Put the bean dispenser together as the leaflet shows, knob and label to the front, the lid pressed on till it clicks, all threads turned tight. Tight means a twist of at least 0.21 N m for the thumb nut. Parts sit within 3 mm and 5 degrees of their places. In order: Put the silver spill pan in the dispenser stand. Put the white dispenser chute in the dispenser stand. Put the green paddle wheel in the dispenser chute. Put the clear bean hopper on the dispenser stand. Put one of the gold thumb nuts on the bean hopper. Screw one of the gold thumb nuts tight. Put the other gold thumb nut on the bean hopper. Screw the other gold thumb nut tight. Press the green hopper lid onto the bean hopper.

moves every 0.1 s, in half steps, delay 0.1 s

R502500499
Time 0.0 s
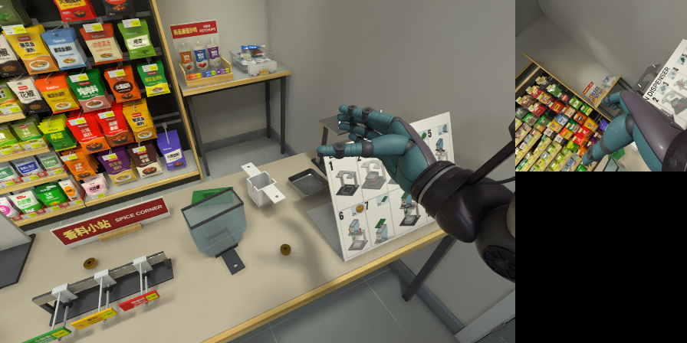C539 R529549332412502548548495588096t515488623i521606624m504606625r487607622l472604602e555466274

B504499499
B514496497
B527491495
B540487493
B550484491
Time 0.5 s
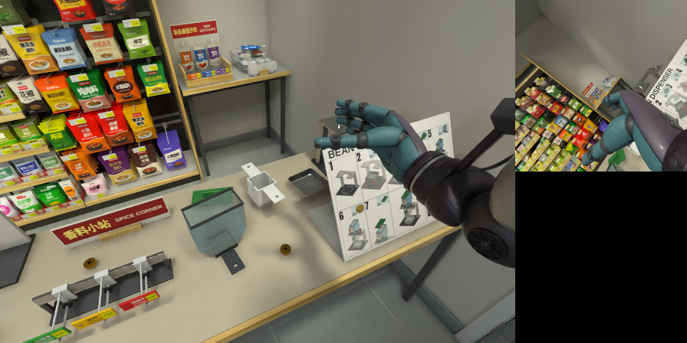C539 R529549340413502549549495587096t515488623i521606624m504606625r487607622l472604602e555466280

B556483490
B558482490
R501498498 B556482490
B551484490
B542487492
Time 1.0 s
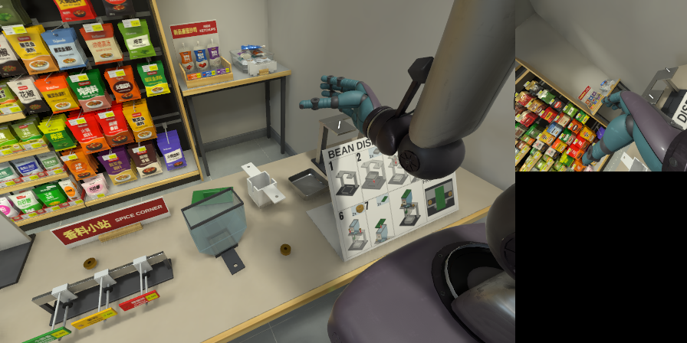C539 R529549374415503552552496585096t515488623i521606624m504606625r487607622l472604602e553466312

B531490494
B518494497
hold
hold
hold
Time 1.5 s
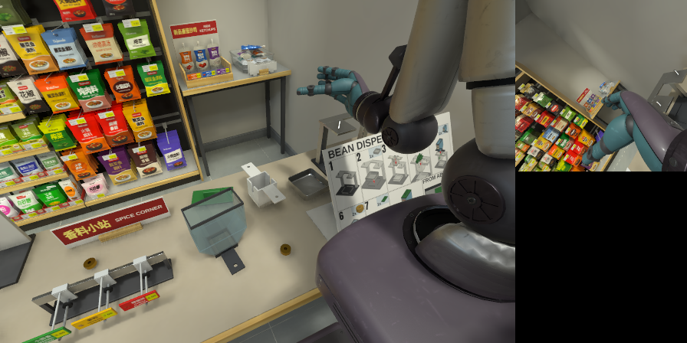C539 R530549386415502553553495585096t515488623i521606624m504606625r487607622l472604602e552466327

hold
hold
hold
hold
hold
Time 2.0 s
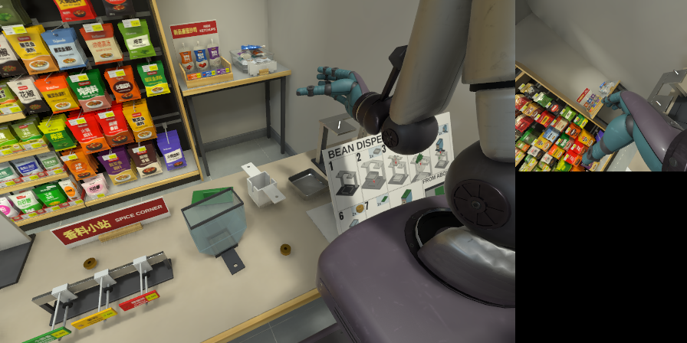C539 R530549386415503553553495585096t515488623i521606624m504606625r487607622l472604602e552466327

hold
Ri501500500r500495501
Rm501500500r500472499l501485506
Ri502500500m502500500r501440477l505454502
Rr502441452l507437478
Rr505465447l506452454
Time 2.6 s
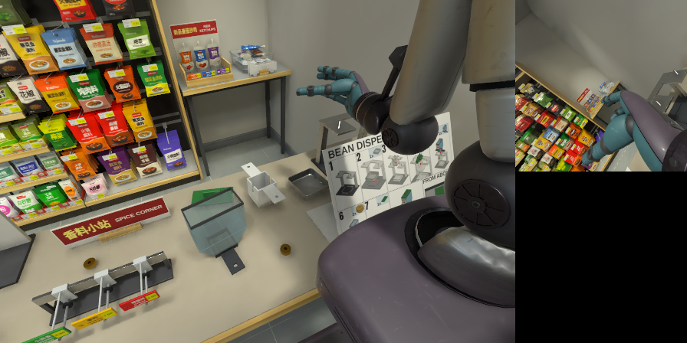C539 R530549386415502553553495585096t515488623i523605624m505606625r485560612l473573609e552466327

Rr502491467
hold
Rr500501497l500501493
R502504499499500496500t500509501i501488501m500491500r500500498l500501496
R503512503492502488500t500512501i501485501m500488500
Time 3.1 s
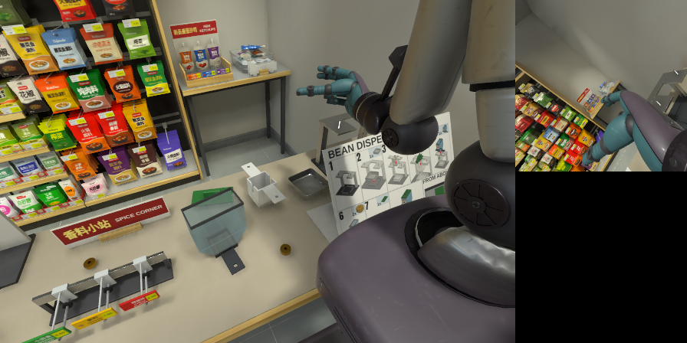C539 R530549386415503553553495585096t515488623i523605624m506606625r490540567l478539562e552466327

R502526508487506477500t500513501i500487500m500488500
R504544513478512461500t500512500i500489500m500488500
R503560518470514448500t500513500i500488500m500488500
R502572522465516439500t500513500i500487500m500488500
R499582525462518434500t500512500i500488500m501488500
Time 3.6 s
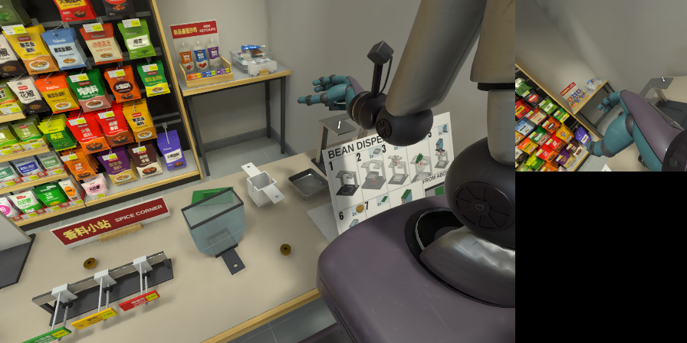C539 R530558389422529556557494582061t515508624i524582625m506586625r490540566l478539560e553463320

R494594531459520433500t500511500i500488500m501488500
R490608536456522434500t500509500i500488500m500488500
R483622542454524436500t500509500i500495500m500488500
R477632549456524442500t500509500i500495500m500495500
R471638550460526449500t500503500m500495500
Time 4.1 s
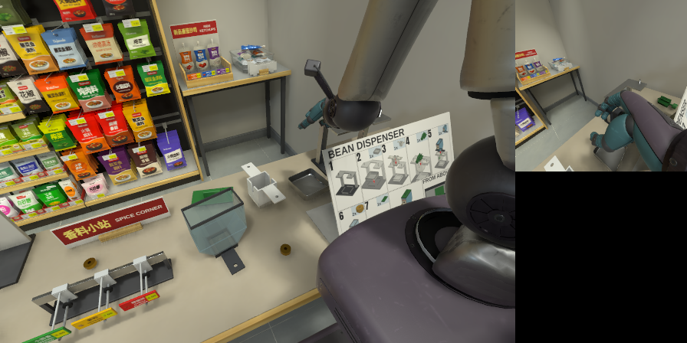C539 R530581397455574550565489575029t515524624i524567625m506568626r490540566l478539560e544465319

R470642555465526458500t500504500
R469644557469526465500t500503499i500498499m500496499
R470640553472526469500t500502500i500499500m500499500e383624570
R473632535473528464500t500501500e426618580
R482612497473530458500i500501500e457600575
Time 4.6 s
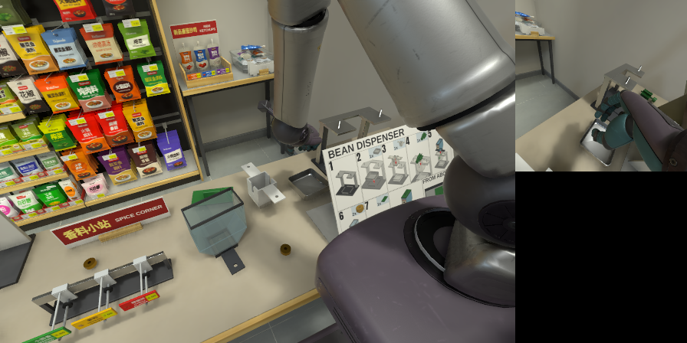C539 R524611408487593535574486566020t515529624i524564625m506564625r490540566l478539560e515485333

R500576444471530452500e472570548
R514546413473526452500
R518536420480518462500
R515536445489510476500
R512534476494504487500
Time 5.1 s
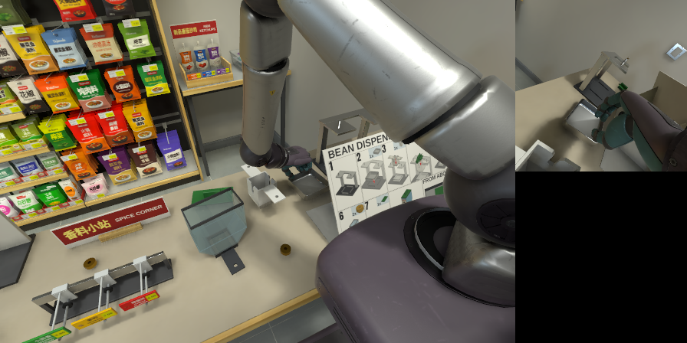C539 R525625397520596519578473556021t515529624i524564625m506564625r490540566l478539560e508500343

R510526491
hold
hold
hold
hold
hold
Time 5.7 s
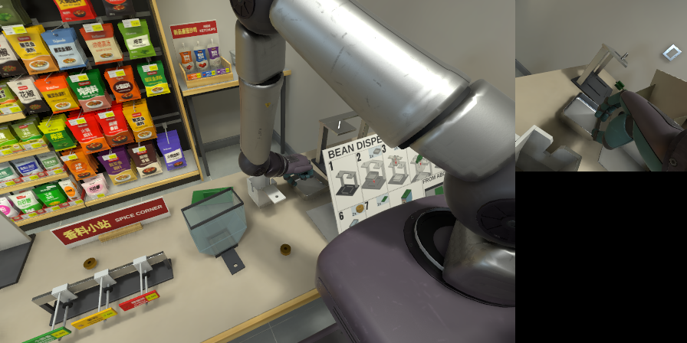C539 R527630395524596517578471555021t515529624i524565625m506564625r490540566l478539560e505505344

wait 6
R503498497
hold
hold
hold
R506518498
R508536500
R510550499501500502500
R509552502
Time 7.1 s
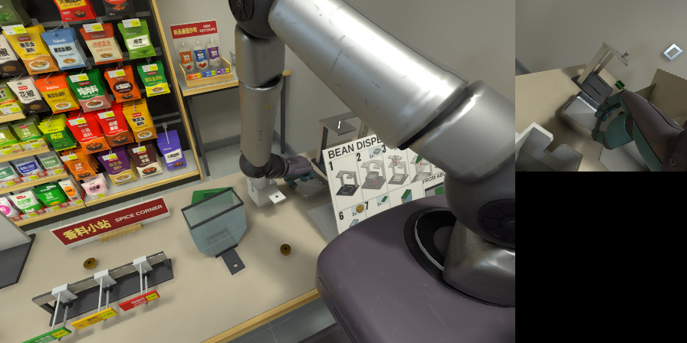C539 R527632395524596517578471555021t515529624i524565625m506564625r490540566l478539560e504507345

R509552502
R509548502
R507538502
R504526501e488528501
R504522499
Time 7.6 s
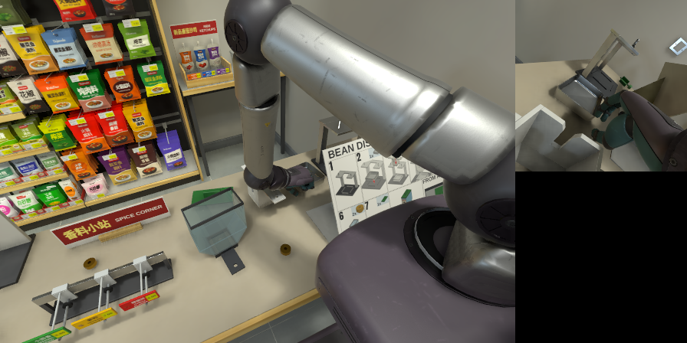C539 R528641396524596518578470555020t515529624i524564624m506564625r490540566l478539560e502515348

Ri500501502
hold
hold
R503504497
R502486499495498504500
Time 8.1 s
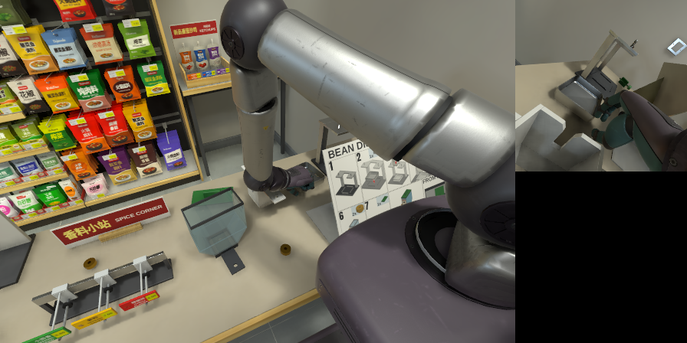C539 R528641396525595519578469554020t515529624i523563625m506564625r490540566l478539560e500516347

R496468516497498509500
R489452533498498513500
R483450541498498509500
R481460541496498501500i500499499
R485474534496500495500
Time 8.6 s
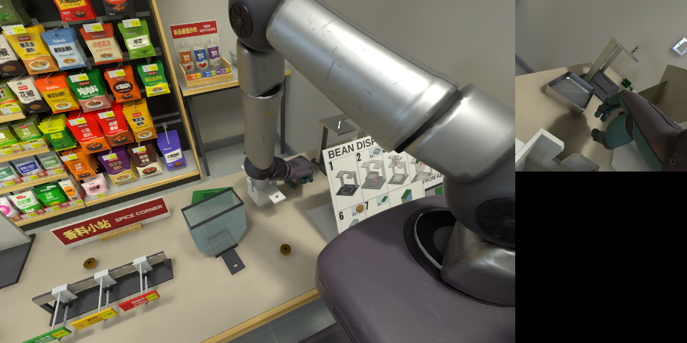C539 R527636400519597518579474556021t515529624i524565626m506564625r490540566l478539560e505509347

R488484522496500493500
R495492512
R499496504
R502498501499500498500
hold
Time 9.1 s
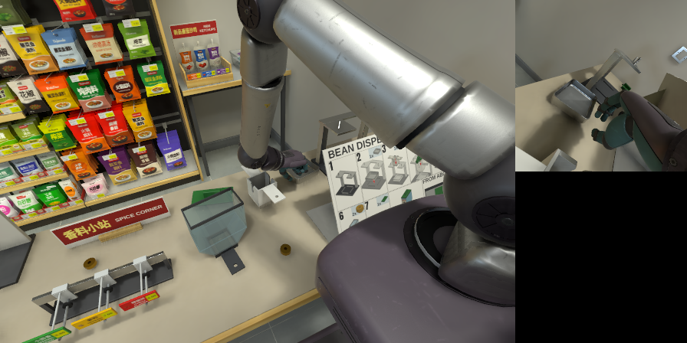C539 R524632405523596515578473557020t515529624i524564625m506564625r490540566l478539560e507509349

hold
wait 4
R496496516502498506500
R491494534505498509500
R491486547506494507500
R493482548504494501500
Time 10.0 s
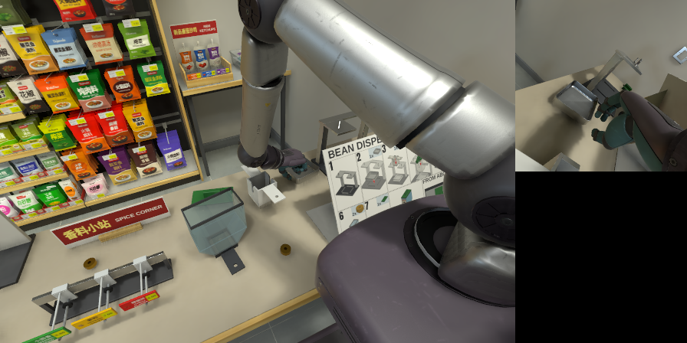C539 R523632407521596516578474557020t515529624i524564625m506564625r490540566l478539560e508508350

R497484538501494496500
R498488528500496494500
R500494515
hold
R501498502499500498500
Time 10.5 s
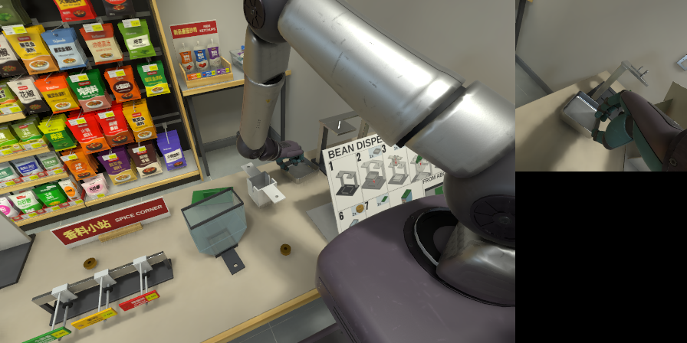C539 R522630415522596518575471559020t515529624i524564625m506564625r490540566l478539560e509509351

R502500499
hold
hold
hold
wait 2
R504516501e490518501
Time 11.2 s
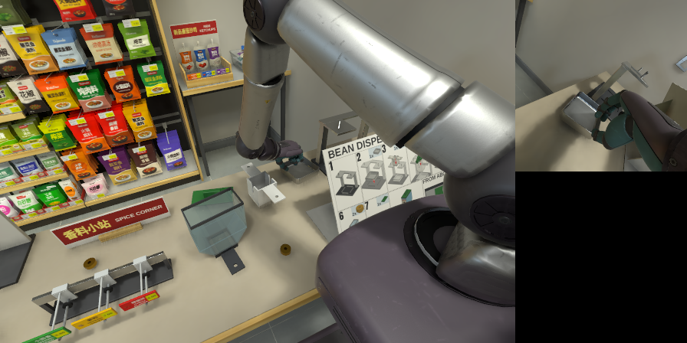C539 R522630415523596518575471559020t515529624i524564625m506564625r490540566l478539560e509510351

R507536502
R507550504
R508554506
R510552505
R509548503
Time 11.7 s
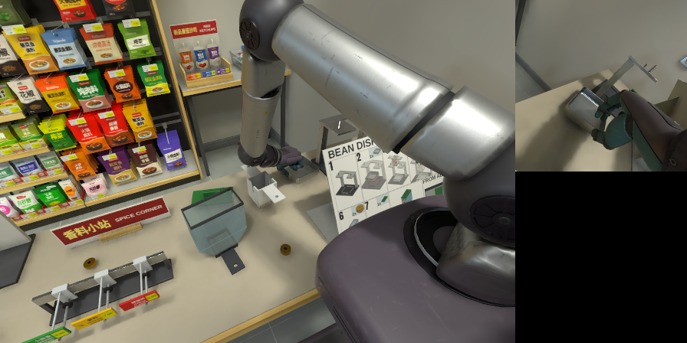C539 R523638416523596518575471559020t515529624i524564625m506564625r490540566l478539560e507515353

R507538502
R504526501
R504516501
hold
hold
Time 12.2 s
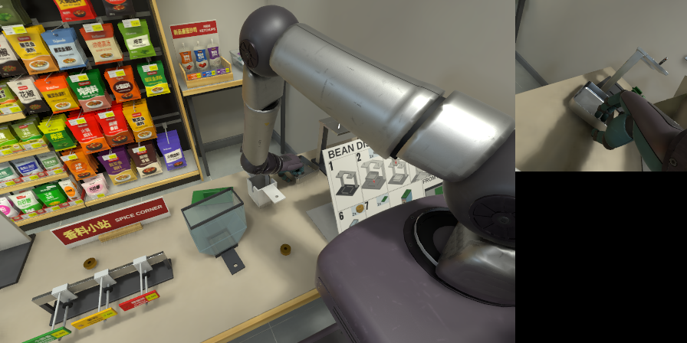C539 R524644417523596518575471559020t515529624i524564625m506564625r490540566l478539560e506522355

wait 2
Rt500505500i500496500m500495500
hold
Rt500505500i500496500m500494500
Rt500505500i500495500m500494500
Rt500504500m500494500
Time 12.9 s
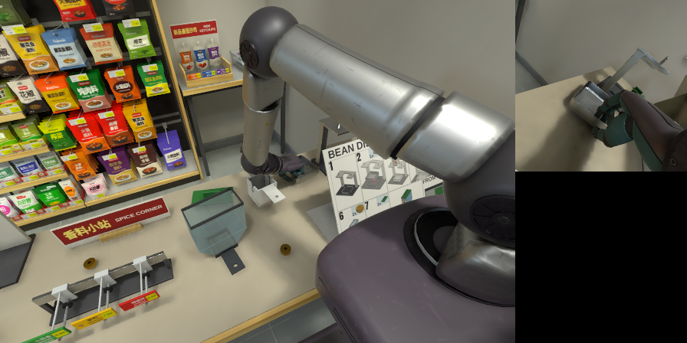C539 R524645417523596518575471559012t515533624i524560625m506560626r490540566l478539560e506523355

Rt500504500i500495500m500494500
Rt500505500i500495500m500495500
Rt500505500i500495500
Rt500504498i499498499m500497498
Rt501512495i498495497m499494496r500501498l501500498
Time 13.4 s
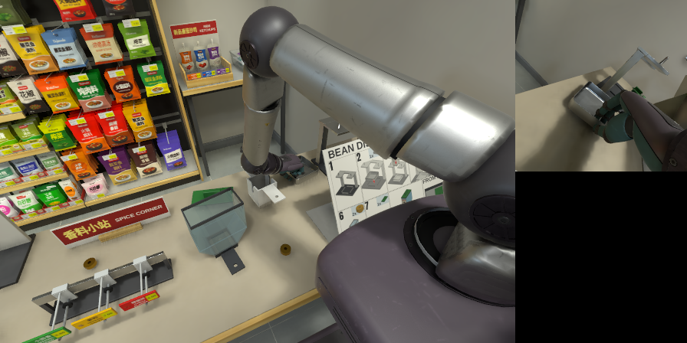C539 R524644417523596518575471559001t515538625i524555626m507553626r490540566l478539560e506523355

Rt502520491i498491495m499490494r500500497
Rt502522490i498490495m499489494l501500497
Rt502521491i498490496r500500497
Rr500500497l501500497
R501494498r500500497
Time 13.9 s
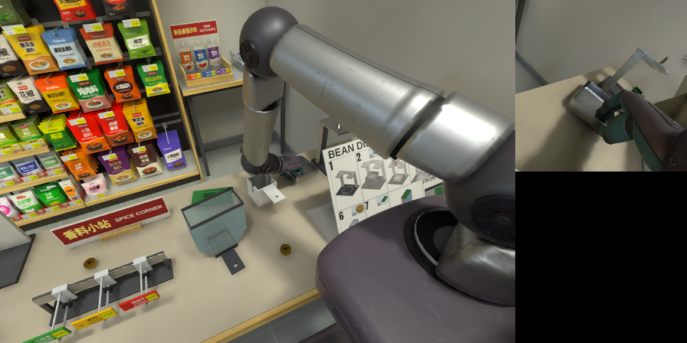C539 R524645417523596518575471559000t516540624i524554625m508552625r490540563l479539557e506523355

R501480498r500500497l500500498
R499464498r500500497l500500498
R499452498
R501450496m497489494r500501498l500501498
R501458498
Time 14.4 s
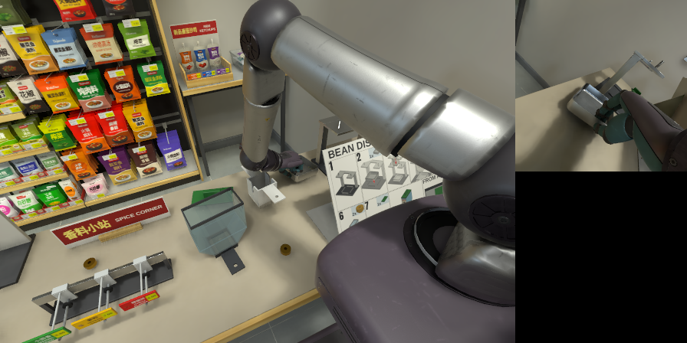C539 R523640417523596518575471559000t516540624i524554625m508552625r490540559l479539553e507519355

R501470498e501478489
Rr499501499l500501499
hold
hold
Rr500502499l500501499
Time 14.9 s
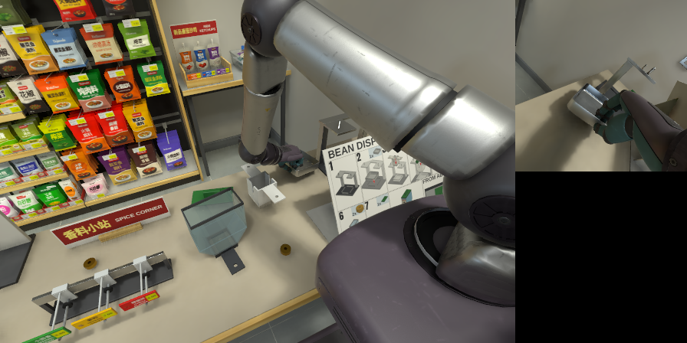C539 R523635416523596518575471559000t516540624i524554625m507552625r490541557l478541552e508514353

hold
hold
Rl501499502
hold
hold
Rl501498501
hold
Rl501498501
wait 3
R505492482507506508500
R507486460514512513500
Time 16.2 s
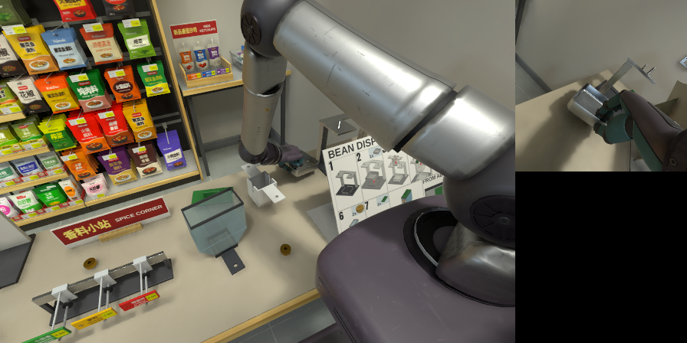C539 R523635416523596518575471559000t516540624i524554625m507552625r490543556l479539553e508514353

R513468430520522503500
R518454407518530484500
R532464409514528469500
R550488429506520463500
R578510473502510470500e480540502
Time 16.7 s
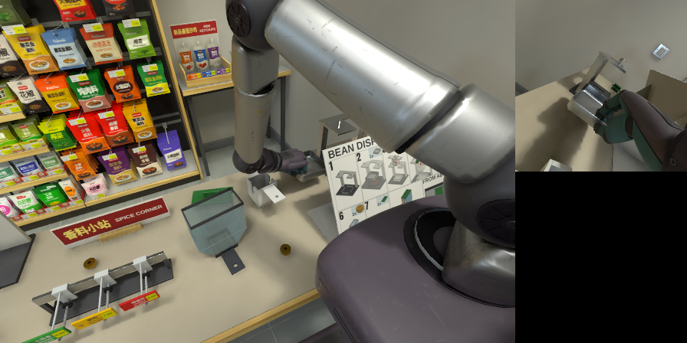C539 R527629402532592524581460543000t515540624i524554625m507552625r490543556l479539553e504510346

R599518517e500536523
R613520544e517530537
R617520557e528528546
R618522559e531530547
R616522560e536532550
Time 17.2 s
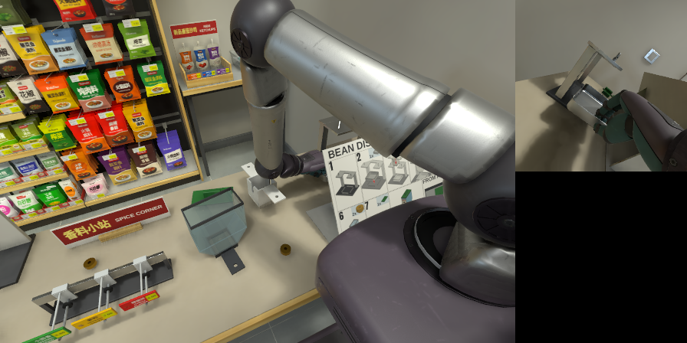C539 R547633406542588523578452541000t515540624i524554625m507552625r490543556l479539553e504517350

R616522560e537534549
R611520559e539536549
R590518559e538534543
R562514555e534530536
R532508545e524522524
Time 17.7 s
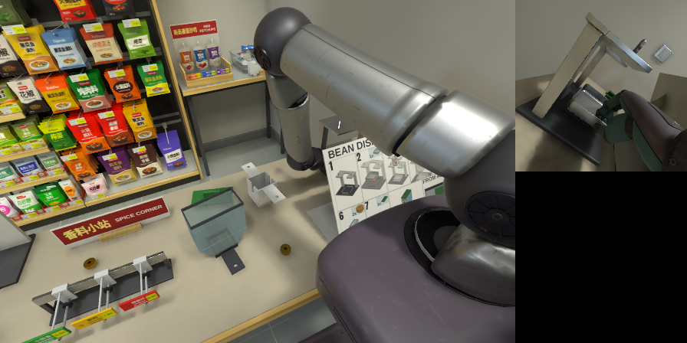C539 R569637419541588523578453541000t515540624i524554625m507552625r490543556l479539553e511524360

R512504532e515512514
R501502518e506508507
R500500508e504508505
Re501504502
hold
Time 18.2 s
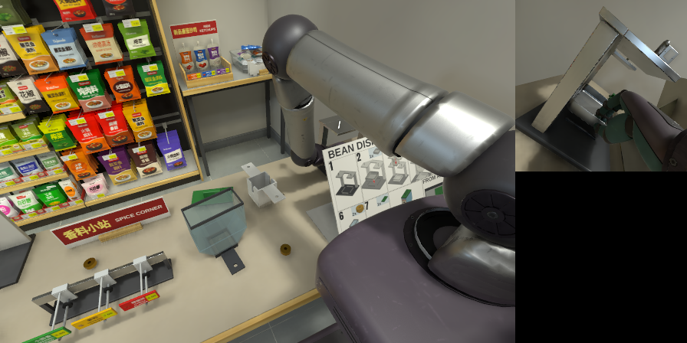C539 R571638424542588523578452541000t515540624i524554625m507552625r490543556l479539553e515527364

hold
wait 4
R501500498499502498500
R499504498499504496500
R499506498501504496500
R500508500501504496500
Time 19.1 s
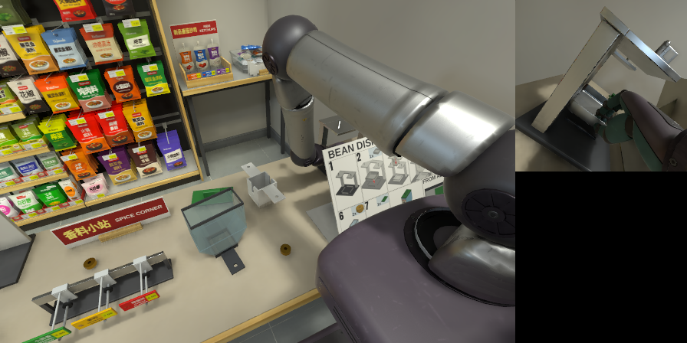C539 R571639424542588523578452541000t515540624i524554625m507552625r490543556l479539553e515527364

R502510499
R502512499
R501512498
R499510498
R497506497
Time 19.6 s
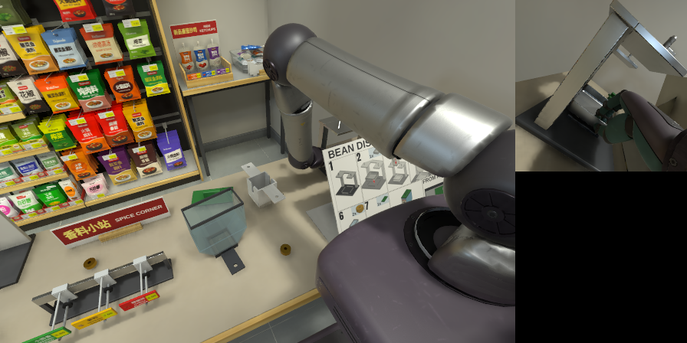C539 R571641424544587522577450539000t515540624i524554625m507552625r490543556l479539553e515530365

hold
R497500497499500502500
hold
R499500498498500507500
R501500498497500509500
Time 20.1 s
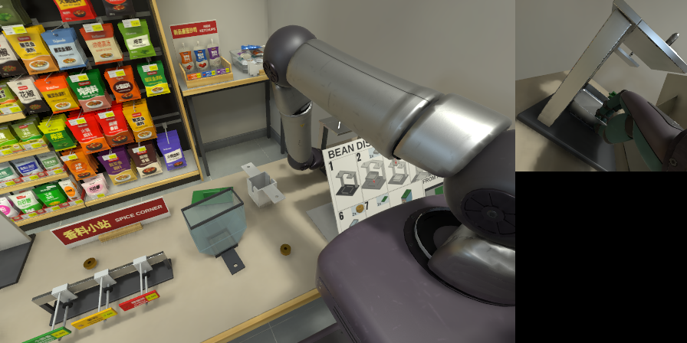C539 R570642424544587521578451540000t515540623i524554625m507552625r490543556l479539553e515530365

R504498499497500511500
R504498499497500511500
R504500499497500509500
R502500499496500507500
R502498499497500505500
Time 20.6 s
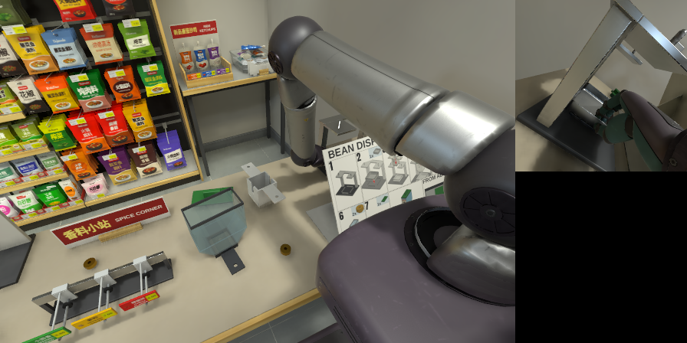C539 R571642424538590519581457540000t515540623i524554625m507552625r490543556l479539553e518527366

hold
R502498499499500502500
hold
hold
hold
